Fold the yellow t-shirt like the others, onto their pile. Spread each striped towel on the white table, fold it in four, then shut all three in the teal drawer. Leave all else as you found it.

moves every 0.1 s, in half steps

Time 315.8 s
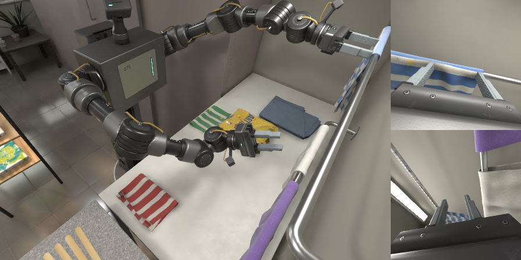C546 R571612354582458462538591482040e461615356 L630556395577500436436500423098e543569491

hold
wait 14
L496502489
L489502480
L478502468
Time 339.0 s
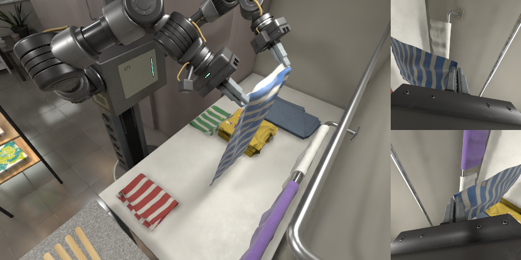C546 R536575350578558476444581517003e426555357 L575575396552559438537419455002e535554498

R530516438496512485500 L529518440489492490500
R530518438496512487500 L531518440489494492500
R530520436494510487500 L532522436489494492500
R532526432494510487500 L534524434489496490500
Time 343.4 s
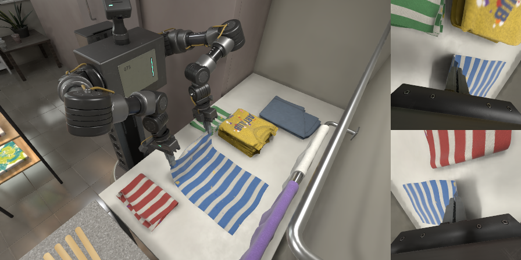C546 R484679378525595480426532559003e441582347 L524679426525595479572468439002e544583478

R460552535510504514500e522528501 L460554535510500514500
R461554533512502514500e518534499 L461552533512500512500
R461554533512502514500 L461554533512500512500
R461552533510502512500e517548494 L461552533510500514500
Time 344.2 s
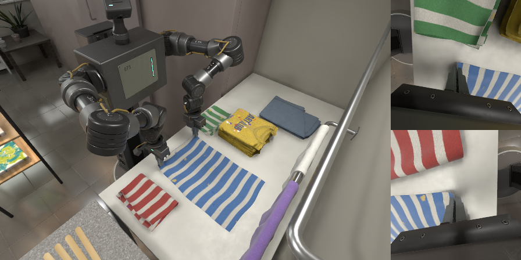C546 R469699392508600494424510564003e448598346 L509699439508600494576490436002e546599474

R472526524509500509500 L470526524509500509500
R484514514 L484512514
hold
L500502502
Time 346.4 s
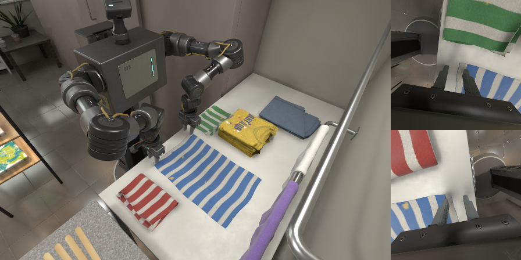C546 R460699399494600504424493564041e447601345 L500699446494600505576507436040e547602474

R496448501507500507500 L497448504507500507500
R505438493 L507438495
R507454493 L507454493
L505480497
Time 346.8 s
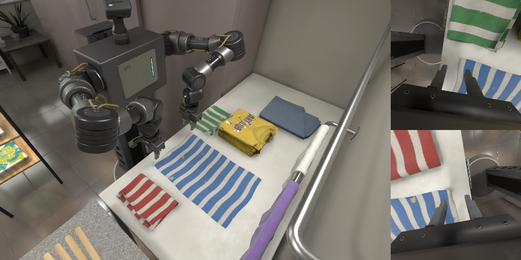C546 R460689398492599506424490564042e443593344 L500690446492599507576510436042e547594477

R500498498
hold
L500500500
hold
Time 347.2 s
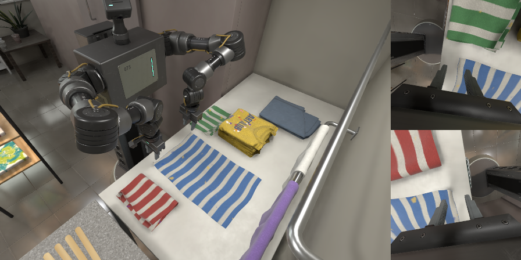C546 R460689398492599506424490564042e443593344 L501690446492599507576511436042e547594477

hold
hold
hold
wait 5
R504506499498500498500 L505508497498500498500
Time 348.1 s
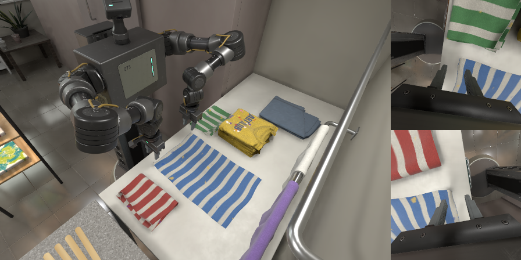C546 R460690398492599506424490564042e443593344 L500690446492599507576510436042e547594477

R507512495497500495500 L507516493495500495500
R511522492493500491500e513508508 L512526490493500491500
R514528488490500488500e517514507 L516534488490500488500
R514532490488500486500e523522509 L514536488490500486500
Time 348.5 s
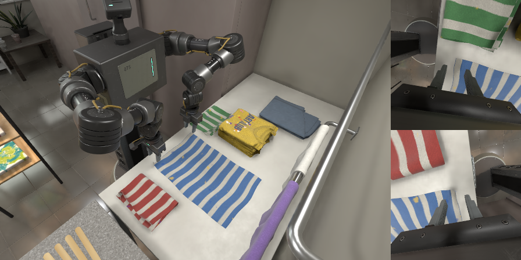C546 R462693396497600502424496564042e445595345 L503694444497600503577504436042e547597476

R511534494490500488500e525528512 L510536489490500488500
R507538495493500491500 L505536495493500491500
R503538496497500495500 L502534498495500495500
R500532500 L502526500e499516494
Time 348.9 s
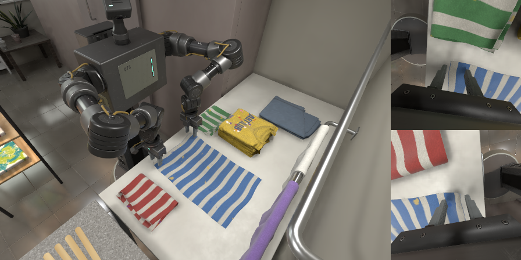C546 R464700395503600498424504564042e448601346 L504701443503600498577496436042e546602473

R498524500 L500518500
L500510500
R500504500
hold
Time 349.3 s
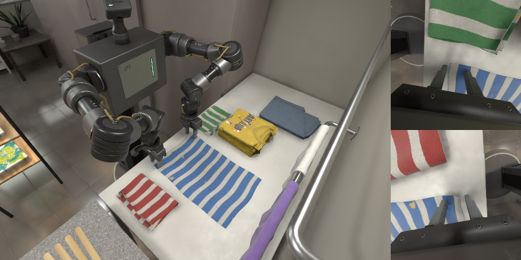C546 R464703395503600497424504564042e449604346 L504703443504600497576495436041e546603472

hold
R502502498500500500496 L502502498500500500496
R504502499500500500491 L502502498500500500492
R505502497 L505502497
R505502497500500500495 L505502497500500500495
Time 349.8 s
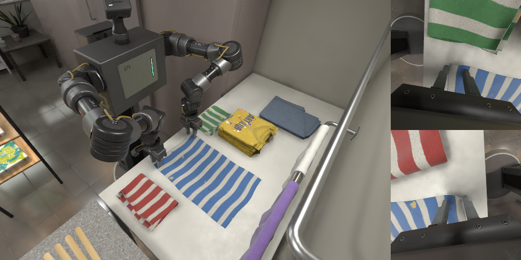C546 R464704395503600497423504564034e449604346 L504704442503600497576496436034e546604473

R505502495 L507502495
R505500497500500500495 L505502497500500500496
R505502497 L505502497
R505502497500500500497 L505502497500500500496
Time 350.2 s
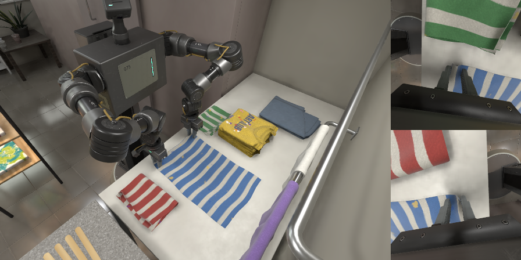C546 R465704394503600497423504564025e448604346 L505704442503600497576496436025e546604473

L505502497
R503502496500500500495 L505502497500500500496
R505502497 L505502497
R505502497500500500497 L505502497500500500496
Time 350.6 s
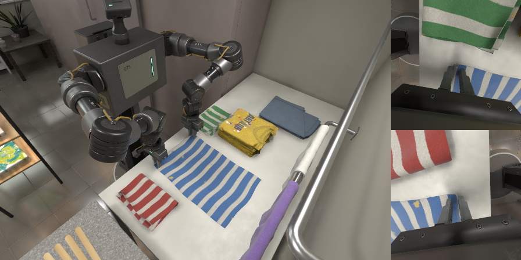C546 R465704394503600497423504564016e448604345 L506704441503600497576496436017e546604473

R505502497 L505502497
R505502495500500500493 L505502497500500500493
R505502493500500500493 L507504495500500500493
R507504493 L507504495
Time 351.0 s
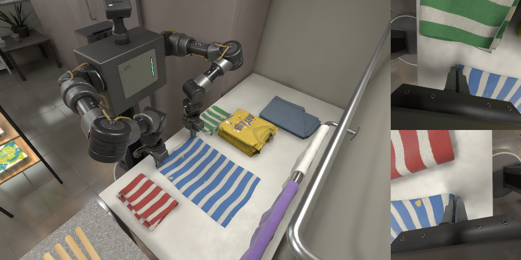C546 R466703393503600497423505564005e448604345 L507704440504600497576495436004e546603473

L507504495
hold
L502504498
hold
hold
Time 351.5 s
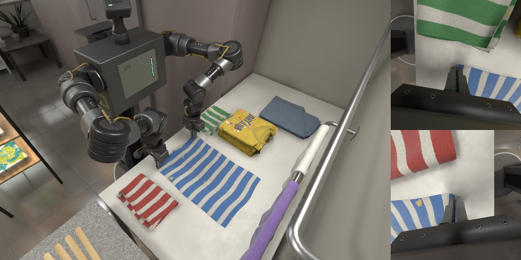C546 R467703393503600497424504564005e447604345 L507704440504600497576495436003e547604473

R500490498 L500492500
R500476500 L500476502
R500456502 L497454504
R497440506500500500495 L497440506
